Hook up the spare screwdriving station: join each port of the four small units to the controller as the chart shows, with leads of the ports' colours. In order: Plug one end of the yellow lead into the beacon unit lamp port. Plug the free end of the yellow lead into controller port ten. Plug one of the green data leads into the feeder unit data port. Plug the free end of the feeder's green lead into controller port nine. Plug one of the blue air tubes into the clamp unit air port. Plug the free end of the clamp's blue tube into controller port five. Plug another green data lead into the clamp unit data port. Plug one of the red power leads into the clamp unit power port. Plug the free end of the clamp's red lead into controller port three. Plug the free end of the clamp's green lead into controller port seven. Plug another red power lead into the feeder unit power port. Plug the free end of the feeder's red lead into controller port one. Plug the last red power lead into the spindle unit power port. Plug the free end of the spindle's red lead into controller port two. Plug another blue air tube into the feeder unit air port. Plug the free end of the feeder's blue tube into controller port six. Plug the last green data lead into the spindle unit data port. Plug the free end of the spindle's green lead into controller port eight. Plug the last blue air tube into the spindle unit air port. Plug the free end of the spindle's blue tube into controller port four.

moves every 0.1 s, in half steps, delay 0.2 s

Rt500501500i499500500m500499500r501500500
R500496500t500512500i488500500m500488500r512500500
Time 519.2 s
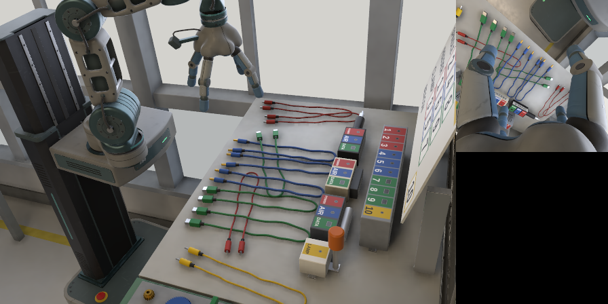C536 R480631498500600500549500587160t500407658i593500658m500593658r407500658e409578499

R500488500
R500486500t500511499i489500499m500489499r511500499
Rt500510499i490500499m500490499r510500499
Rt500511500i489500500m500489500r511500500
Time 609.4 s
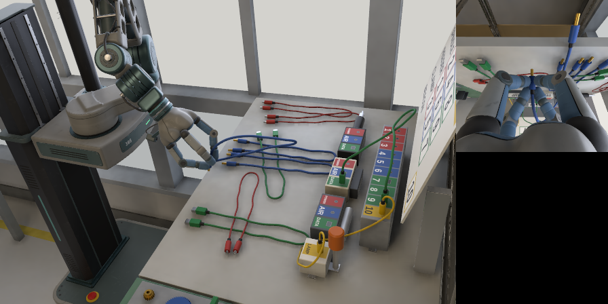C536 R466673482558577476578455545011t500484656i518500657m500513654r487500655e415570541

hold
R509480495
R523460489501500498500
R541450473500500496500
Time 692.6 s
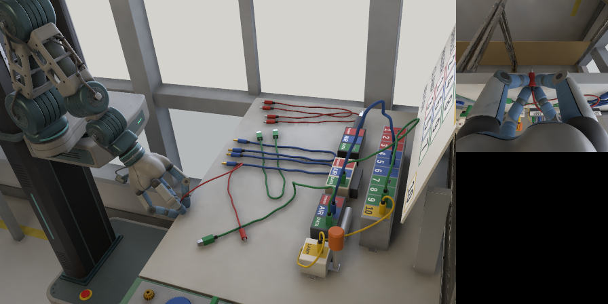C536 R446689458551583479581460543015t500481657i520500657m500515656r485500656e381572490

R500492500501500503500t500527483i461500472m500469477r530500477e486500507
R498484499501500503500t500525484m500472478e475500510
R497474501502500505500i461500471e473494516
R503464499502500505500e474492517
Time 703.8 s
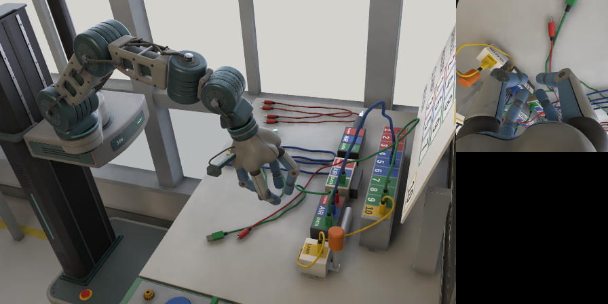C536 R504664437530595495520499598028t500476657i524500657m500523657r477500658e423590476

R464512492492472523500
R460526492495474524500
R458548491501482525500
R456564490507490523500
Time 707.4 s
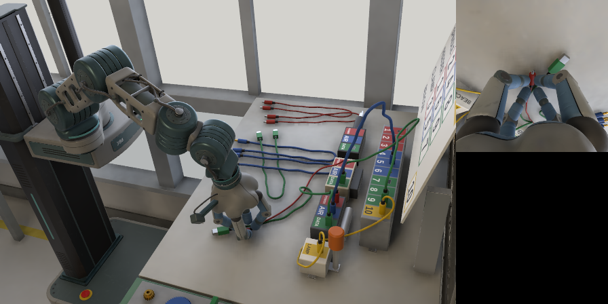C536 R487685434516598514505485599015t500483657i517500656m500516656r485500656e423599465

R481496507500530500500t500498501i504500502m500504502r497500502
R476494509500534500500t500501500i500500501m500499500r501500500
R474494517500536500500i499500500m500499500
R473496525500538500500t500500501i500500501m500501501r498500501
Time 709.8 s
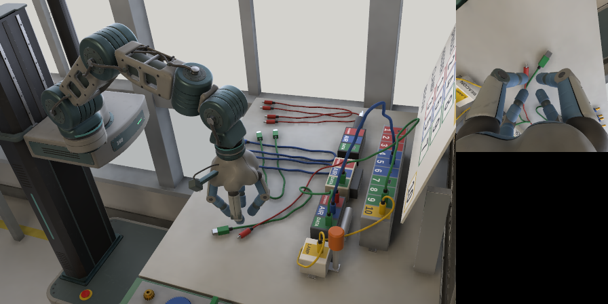C536 R485676436501600501507499600029t500476658i524500658m500524657r476500657e426592475

R504508497498500499500
hold
hold
R499504497502504496500t500505500i495500500m500495500r505500500
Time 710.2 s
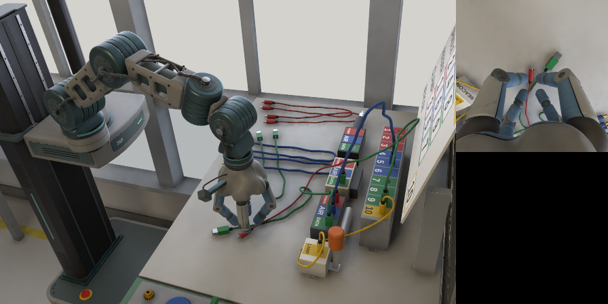C536 R487680434500600500506500600029t500476658i524500658m500524657r476500657e430596474

R499508497505506494500m500490500
R500510496506510492500t500505500i495500500m500495500r505500500
R500512496506512492500t500506500i495500500m500495500r505500500
R501510498506510492500i495500500m500497500r505500500
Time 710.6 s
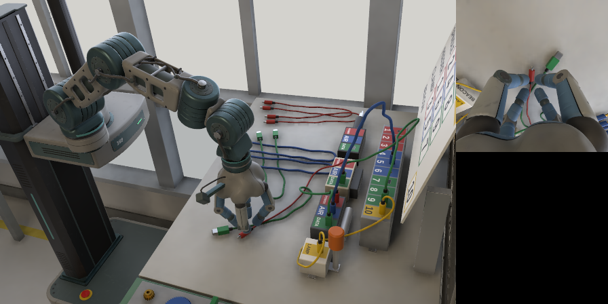C536 R487681433503600502509498600019t500481658i520500658m500518657r480500657e429596473

R498506499506506492500t500504498i494500497m500494497r506500497
R498502499t500510494i483500491m500483491r516500491
R498502499t500500501i499500500m500500501r501500500
R500508500t500498502
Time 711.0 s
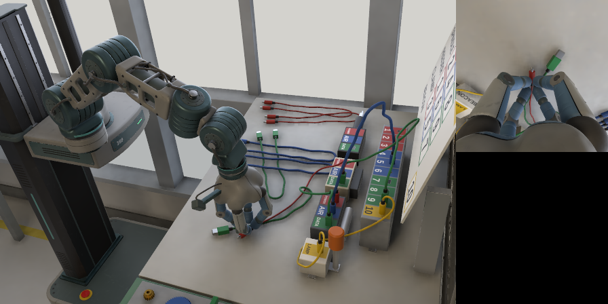C536 R487683433508599506515493599008t500486657i514500656m500513656r486500656e426596470

R501512498r497500503
R506508492
R512504484
R516502481
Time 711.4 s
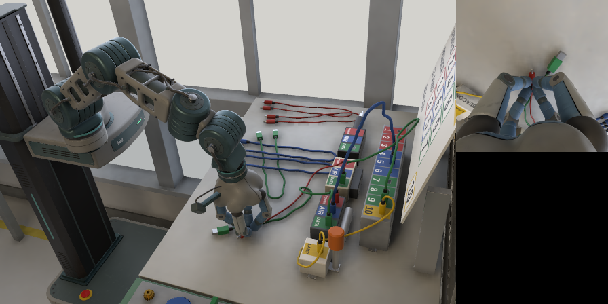C536 R487684433509599506515493599009t500486658i514500657m500514658r486500657e426597469

R516500481t500494500i506500501m500506500r495500500
R508494488t500488500i511500501m500510500r491500500
R504486497499500502500t500490500i512500500
R502484501496502505500t500495500i507500500
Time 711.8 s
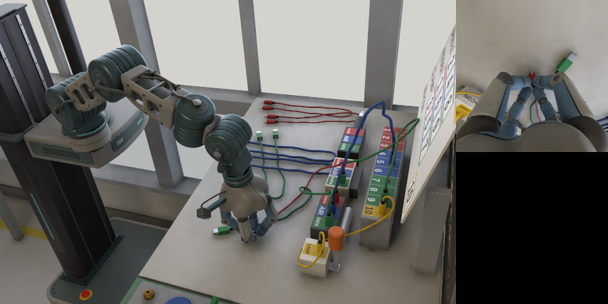C536 R490685429509599506515493599015t500483658i517500658m500517658r483500658e429601467

R505488503494500508500i501500500
R506492505492500512500t500501500
R506494507492500512500i498500500
hold
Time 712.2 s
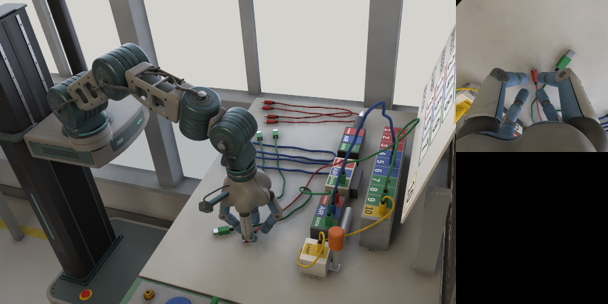C536 R490682429504600503515496599030t500475658i525500658m500524658r477500658e431601469

R502498501496500503500
hold
hold
R499500502504496495500
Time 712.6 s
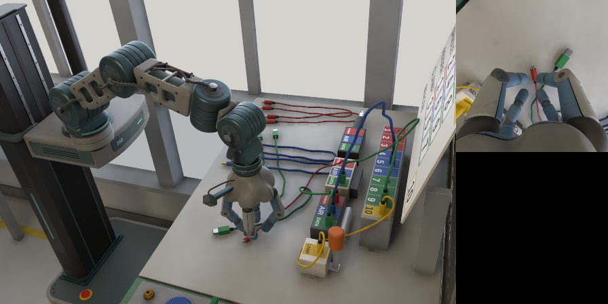C536 R491681429500600500516500599029t500476658i524500658m500524658r477500658e434601472

R495502502509490491500
R491504500514484484500
R493504501516480481500
R492504503516482481500
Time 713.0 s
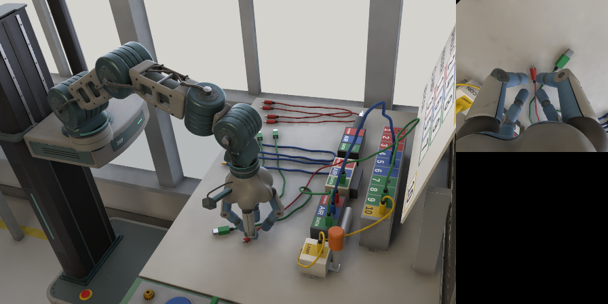C536 R491681430504600504510496599029t500476658i524500658m500524658r476500658e432601470

R492506503514486484500
R495516502511492492500
R499526502506496496500
R500520500
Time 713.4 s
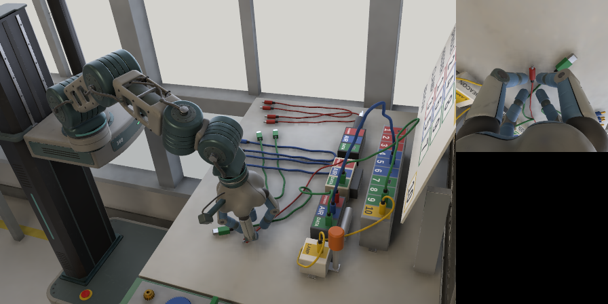C536 R490683431515598514498486599029t500476658i524500658m500524658r476500658e427601464

hold
hold
Rt500505500i495500500m500494500r506500500
hold
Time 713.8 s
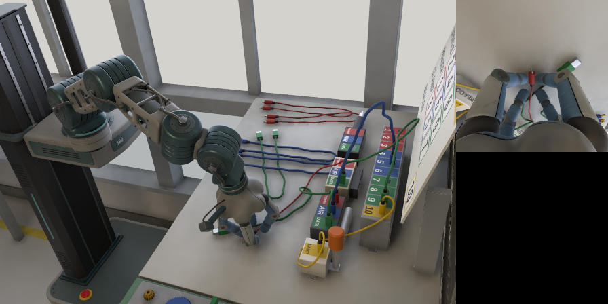C536 R490686431515597516496484599029t500476657i523500658m500524658r476500658e427604462

Rt500505500i495500500m500494500
Rt500503499i495500498m500495498r505500498
R501500503
R501490503t500504499i494500498m500496498r505500498
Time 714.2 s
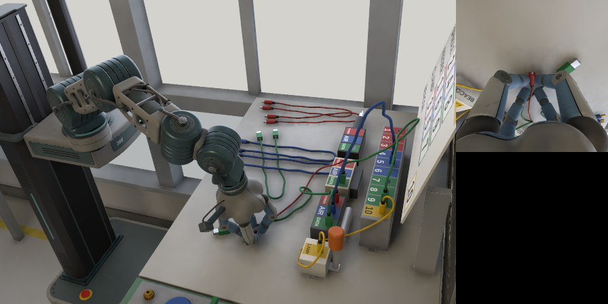C536 R489686431515597516497484599019t500481658i519500658m500518658r482500658e427604462

R497480501500504500500r503500499
R493484501500512500500t500503499
R487492505500520500500t500498501i503500502m500503502r496500502
R483494508500528500500t500498501i504500502e472472513
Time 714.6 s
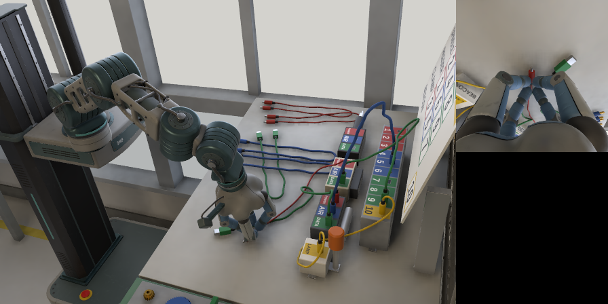C536 R489683431516597516499484599011t500484657i514500656m500515656r486500656e426602463

R480494510500534500500
R476496513500536500500
R476496518500536500500
R475496526500534500500
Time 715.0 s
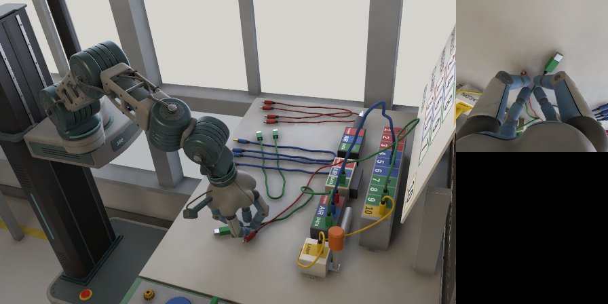C536 R485682433519597512520484597015t500483658i517500658m500517658r483500658e421596465

R483498518500520500500
hold
hold
R500500500500500500500
